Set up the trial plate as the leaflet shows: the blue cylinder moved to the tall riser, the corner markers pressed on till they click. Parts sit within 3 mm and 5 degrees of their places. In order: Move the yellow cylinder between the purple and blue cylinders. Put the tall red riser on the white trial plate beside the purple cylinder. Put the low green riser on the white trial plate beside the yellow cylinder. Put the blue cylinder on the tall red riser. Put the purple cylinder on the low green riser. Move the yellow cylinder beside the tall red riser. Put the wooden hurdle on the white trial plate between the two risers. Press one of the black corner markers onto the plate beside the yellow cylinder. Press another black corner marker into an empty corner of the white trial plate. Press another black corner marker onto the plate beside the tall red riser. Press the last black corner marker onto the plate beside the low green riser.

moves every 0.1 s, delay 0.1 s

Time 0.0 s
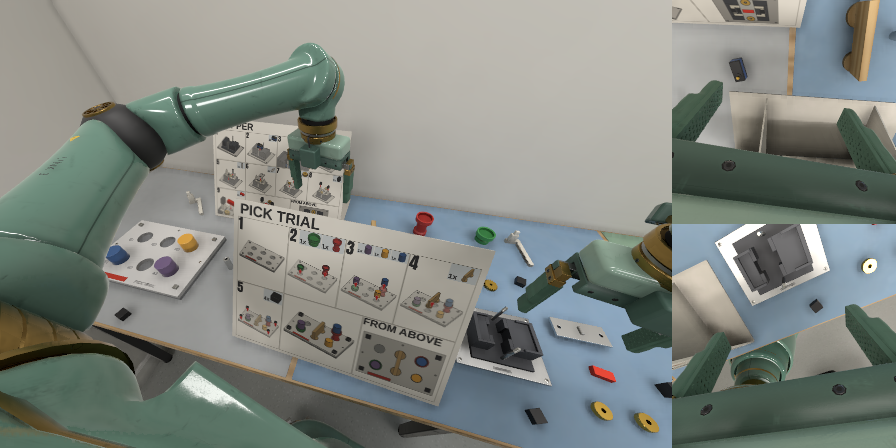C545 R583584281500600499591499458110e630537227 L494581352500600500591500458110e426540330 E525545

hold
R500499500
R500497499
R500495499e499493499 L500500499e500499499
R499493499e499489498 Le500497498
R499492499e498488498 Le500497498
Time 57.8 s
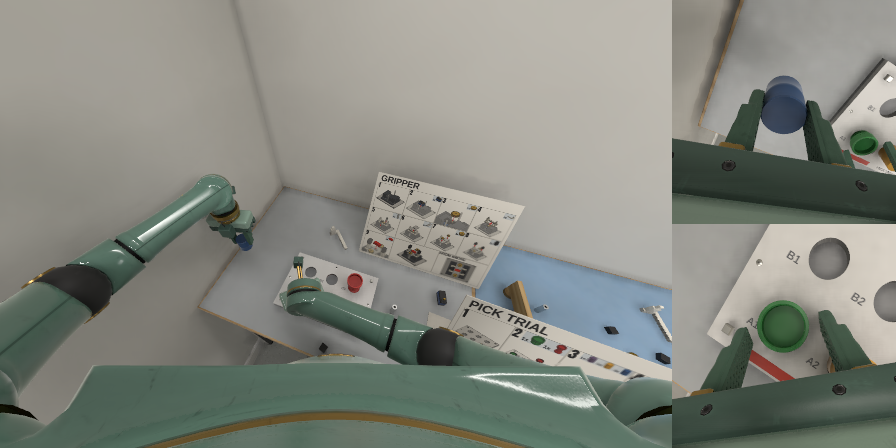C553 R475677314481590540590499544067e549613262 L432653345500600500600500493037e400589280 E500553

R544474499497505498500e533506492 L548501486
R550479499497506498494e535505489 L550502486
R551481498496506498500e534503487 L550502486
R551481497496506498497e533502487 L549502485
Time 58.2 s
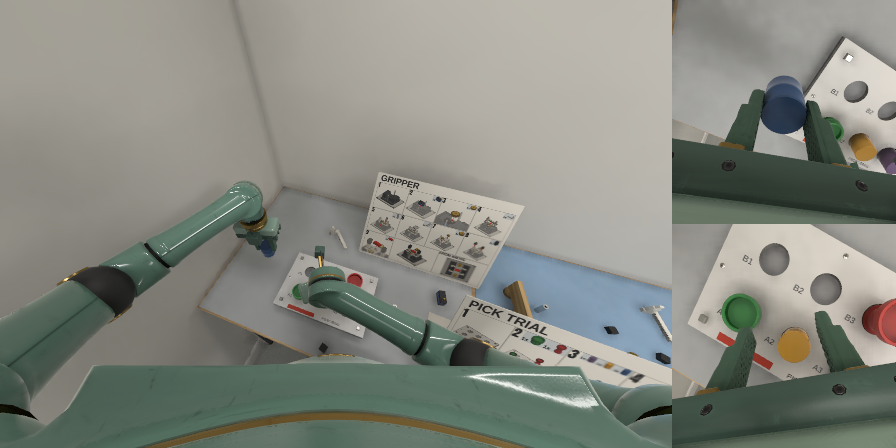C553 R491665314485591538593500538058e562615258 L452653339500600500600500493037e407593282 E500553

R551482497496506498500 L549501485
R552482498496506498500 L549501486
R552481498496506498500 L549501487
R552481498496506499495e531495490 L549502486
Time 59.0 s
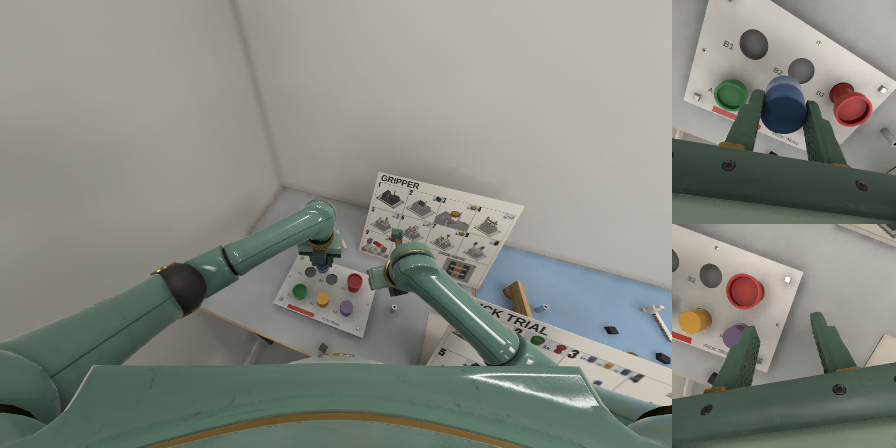C553 R535648312494596529598500521050e590613248 L494655327500600500600500493037e434599286 E500553

R551481497496506499500 L546503486
R552484497496506499497 L537506489
R552489497495506499500 L524508492
R553493497495506499500 L512507496
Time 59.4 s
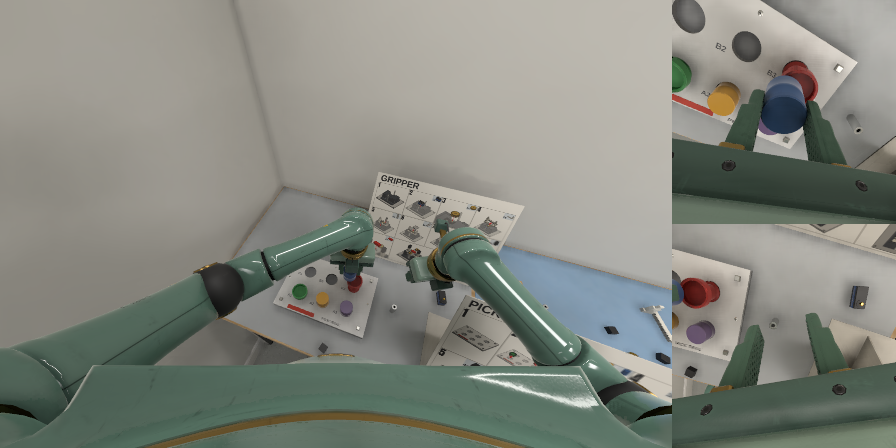C553 R557640310497597524599500513042e604606244 L514657322500600500600500493037e450599286 E500553

R553498497496506499500
R554502497496506500500e525478483
R553503497496506500500e520481484
R553504496496506500503e517482485
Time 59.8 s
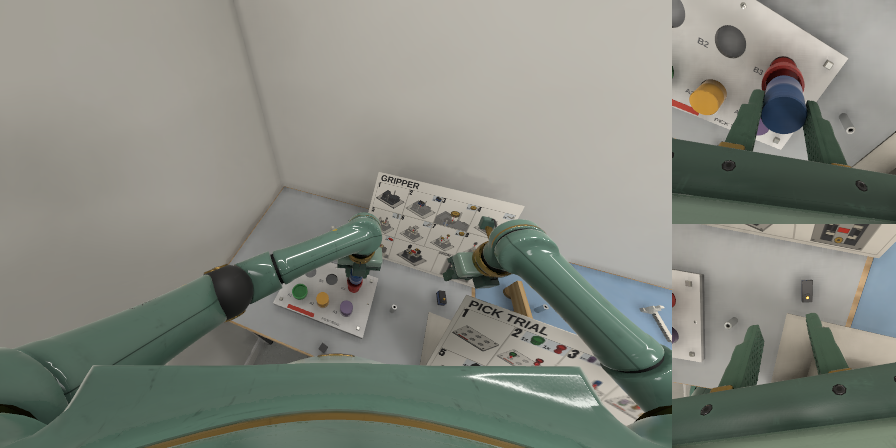C553 R581639309499598517600500504042e618595238 L517659321501600500600499493037e453599285 E500553

R553506496496506499500e514483487
R552511497496506499495e509488490
R551516497496506500500e505494493
R549521497496506500500e501499496
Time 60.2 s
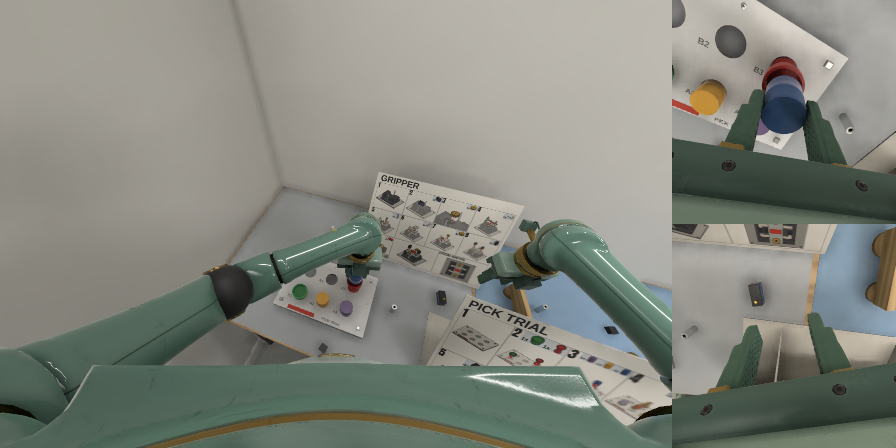C553 R604642308500599511600500495044e624589232 L517659321501600500600499493037e453599285 E500553

R547524497496506500500e498502500
R545526497496505500500e496504503
R544527497497505500500e495506507
R543528497497505499500e495507511 L500500499
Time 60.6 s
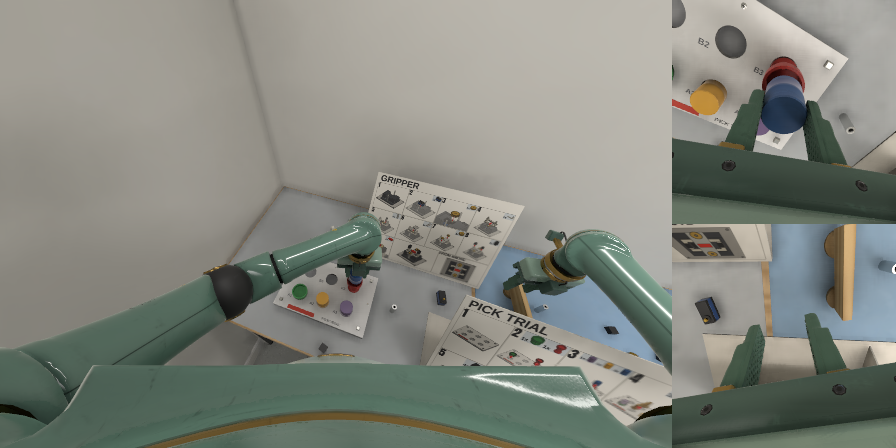C553 R625652307500600505599501487040e624589232 L517659321501600500600499493037e453599285 E500553

R541529497497505499500e494508516
R532527498498504500500
R519521499499502500500
R508513500
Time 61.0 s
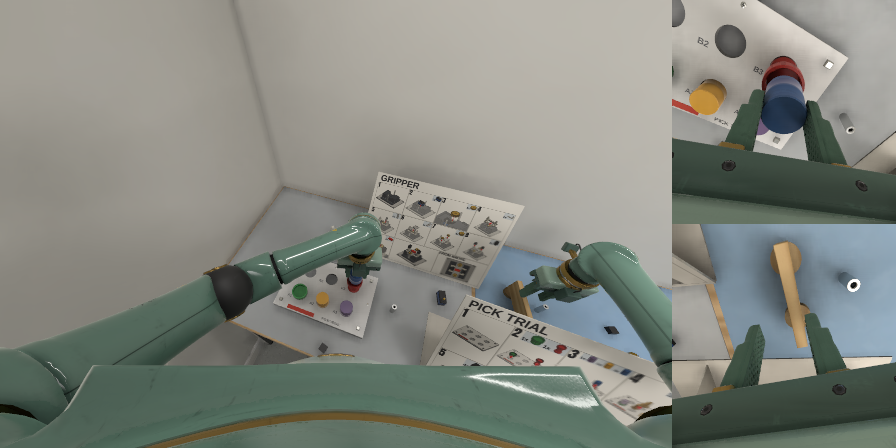C553 R643664305499600501598501480040e621592238 L517659320501600500600499493037e453599285 E500553

hold
R500501500500500499500
R500500500
hold
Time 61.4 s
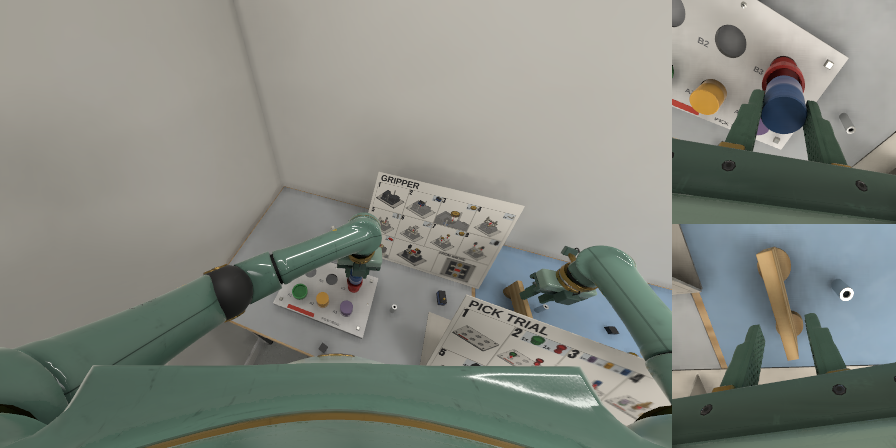C553 R645668305500600500598501479040e620593240 L517659320501600500600499493037e453599285 E500553

hold
hold
R499499500 L499500500
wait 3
L499505500
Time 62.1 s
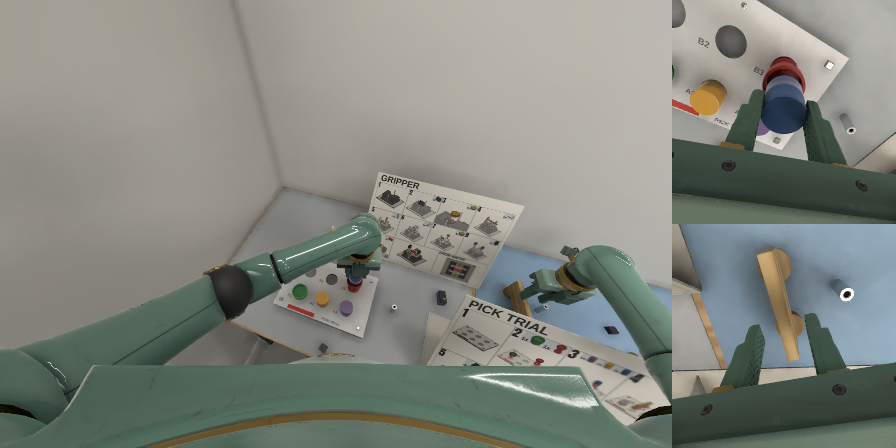C553 R645668306500600500598500479040e620593240 L517659321501600500600499493037e453599285 E500553

L499510500
L500510500
L500508500
L500508500
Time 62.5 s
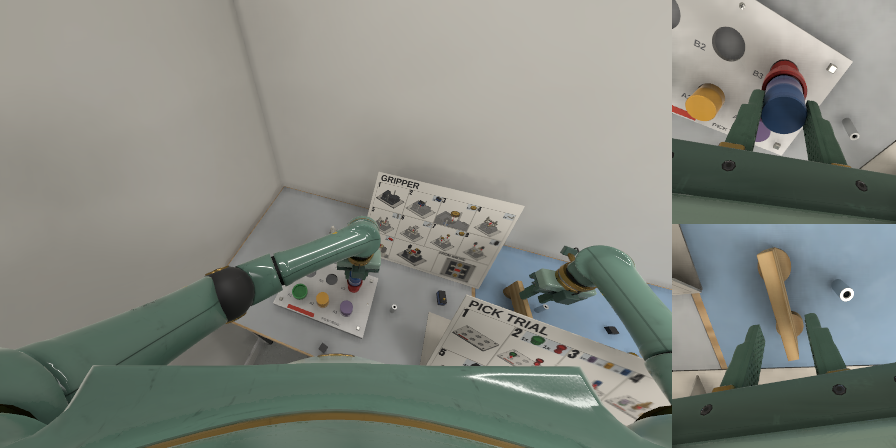C553 R645668306500600500598500479040e620593240 L517663321500600500600500493037e454599285 E500553

L500507500
L500503499500499500500
hold
hold
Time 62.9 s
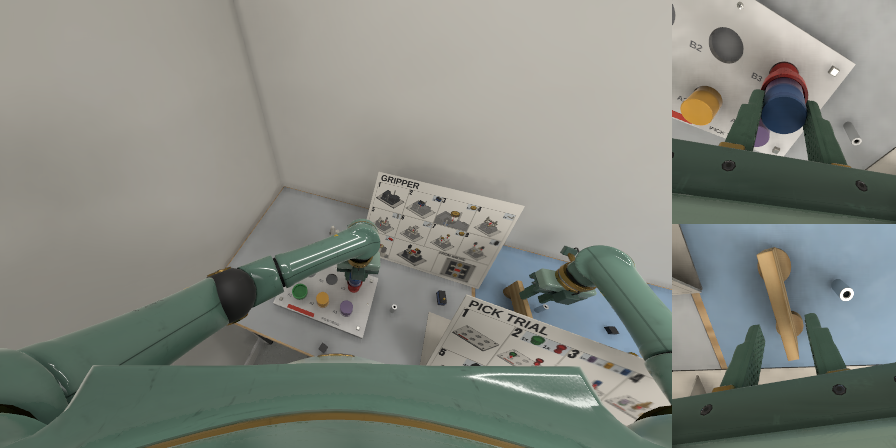C553 R645668306500600500598500479040e620593240 L517665321500600500600500493037e455599284 E500553

L499501500500500500517
hold
hold
hold
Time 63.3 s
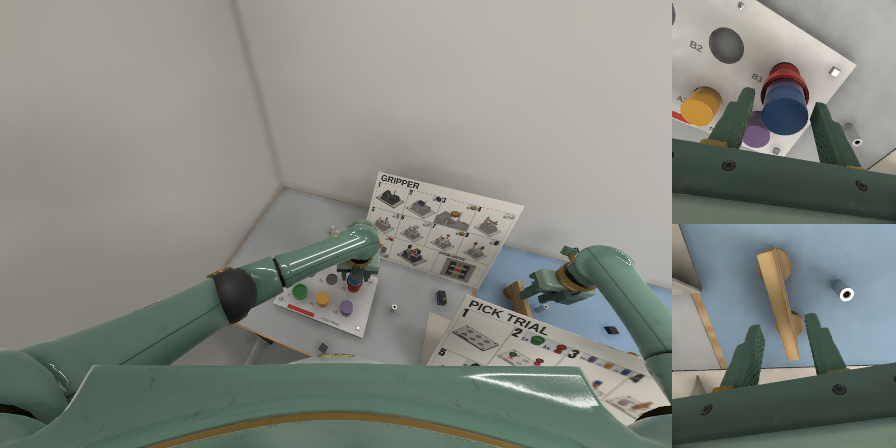C553 R645668306500600500598500479040e620593240 L516666321500600500600500494054e455599284 E500553

L500498499
L500491499
L499483497500500500507
L494480485
L489484471500500500503
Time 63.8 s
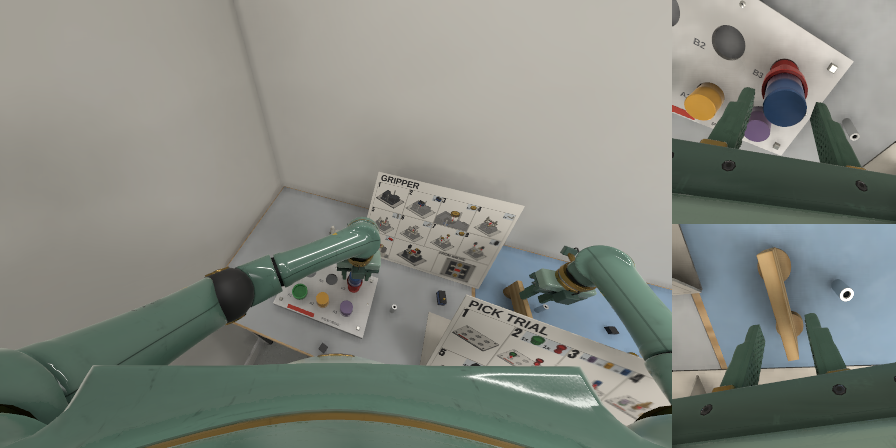C553 R645668306500600500598500479040e620593240 L516662320501600500600499493062e453600284 E500553

L487503463
L487521462500501501500
L490525472
L494520485
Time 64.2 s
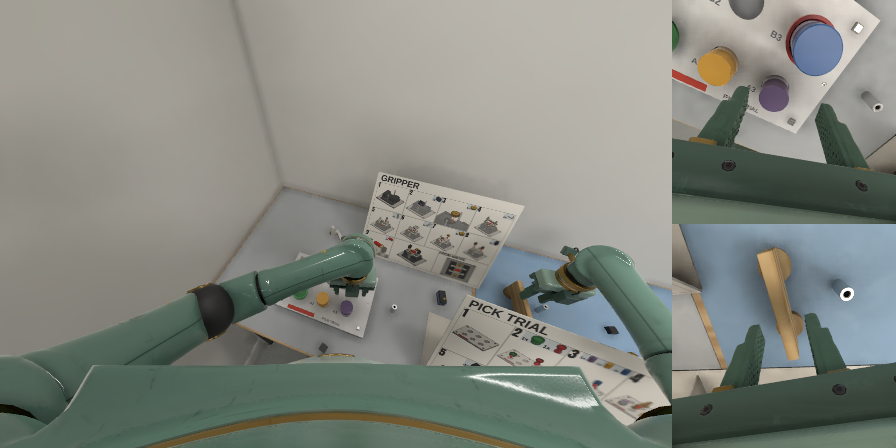C553 R645668306500600500598500479040e620593241 L512662306500600501600500493065e444606278 E500553

L498511494
hold
hold
hold
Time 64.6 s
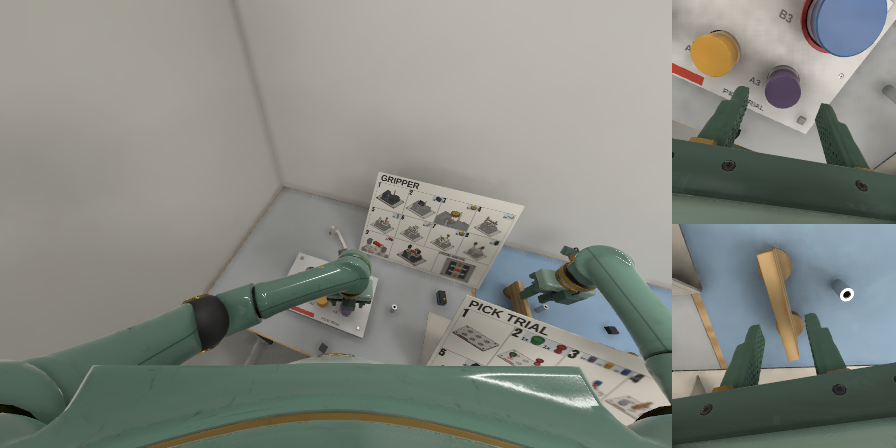C553 R645668306500600500598500479040e620593240 L510668302500600500600500493065e443608275 E500553

L499505500
L499512500
L499519499499499500500
L500522499
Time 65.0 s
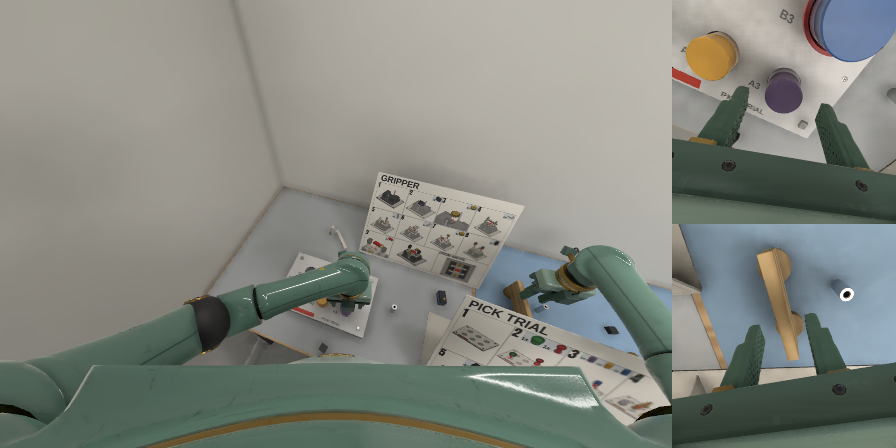C553 R645668306500600500598500479040e620593240 L510671302500600500600500493065e443608275 E500553

L500520499
L499514499
L499506500
L500501500
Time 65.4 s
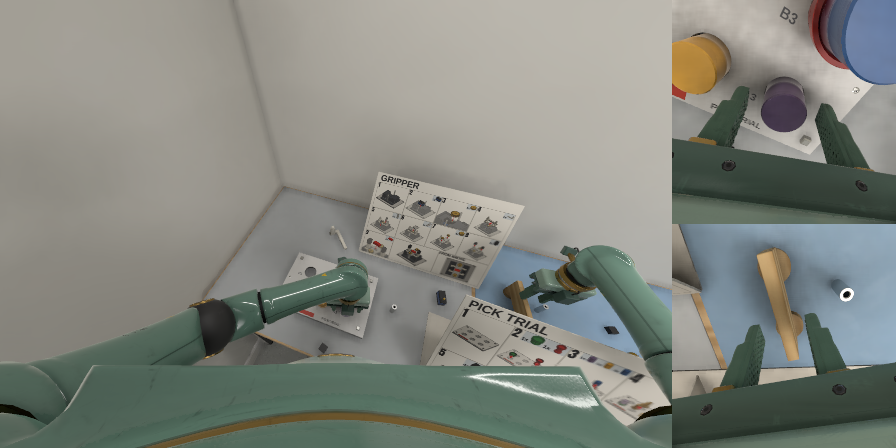C553 R645668306500600500598500479040e620593240 L510679302500600499600500493065e445608273 E500553

hold
hold
L500500500500500500462
hold
hold
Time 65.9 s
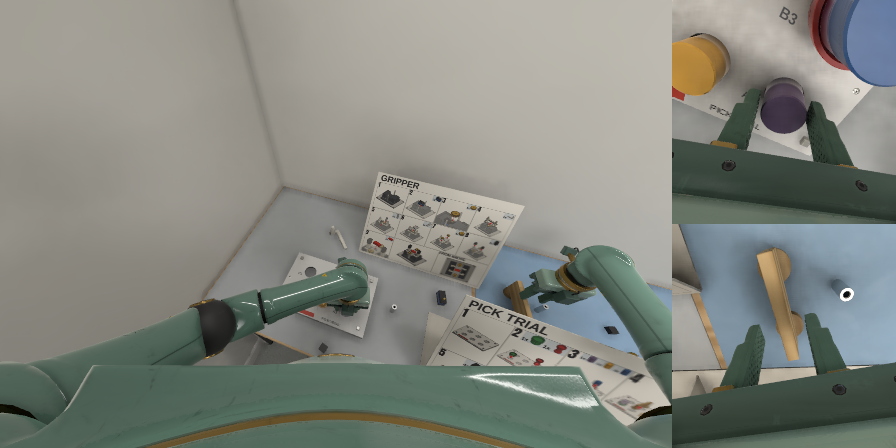C553 R645668306500600500598500479040e620593240 L510679302500600499600500493038e445608273 E500553

hold
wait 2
L499492500
L498483500
L492472502e486496507
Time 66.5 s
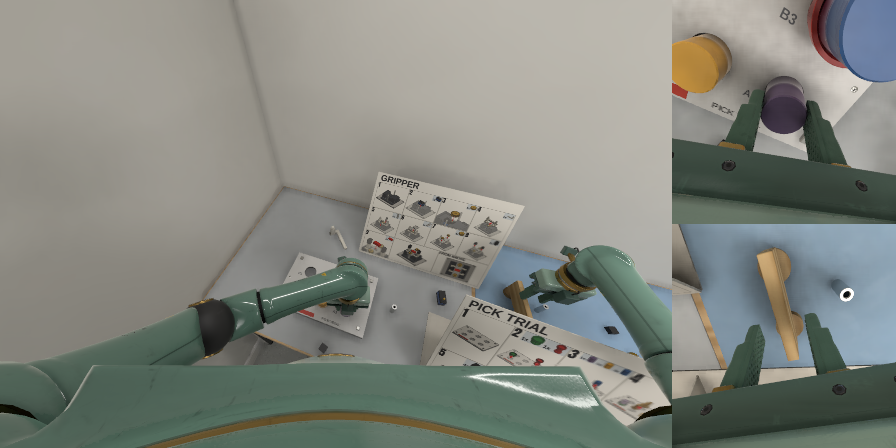C553 R645668306500600500598500479040e620593240 L510677302500600500600500493038e445608273 E500553

L483464506
L470469511
L459481515
L453491516500500500500
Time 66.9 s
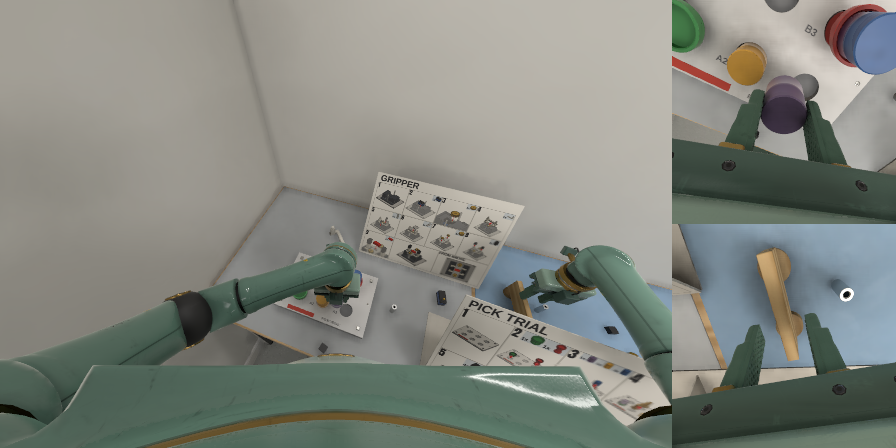C553 R645668306500600500598500479040e620593240 L500664306500600500600500493038e436607276 E500553

L451498517
L453504516
L458508514
L470511510
